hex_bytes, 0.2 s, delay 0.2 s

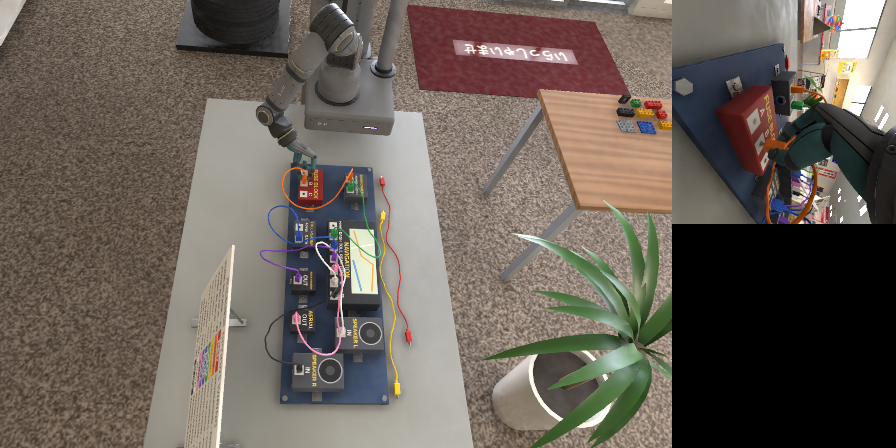R 26 1110 832, 3 75 -67, 100 -3 1, 3, tips 14 27 104, 13 48 105, 5 38 53. Base. Camera 1184, 9 85 52, 99 -11 0

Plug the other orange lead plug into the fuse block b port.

800800800800800800FFF800800800800800800800800800800800800
